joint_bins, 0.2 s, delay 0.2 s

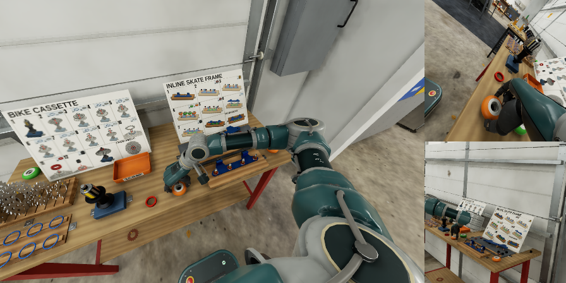R joints 70 47 -90 116 84 -48 -23, 403 -2 19, -1 0 -100, 3 100 0, 35, tips 15 12 124, 15 80 125, 6 44 68, -10 40 61, -21 40 55. Torso joints 698. Base. Head -23 48. Camera 126 -34 568, 62 -26 -74, -39 -92 0

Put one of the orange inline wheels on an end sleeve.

130 129 130 130 130 125 129 52 128 128 128 128 128 128 128 128 127 128 128 128 128 128 127 128 128 128 128 128 128
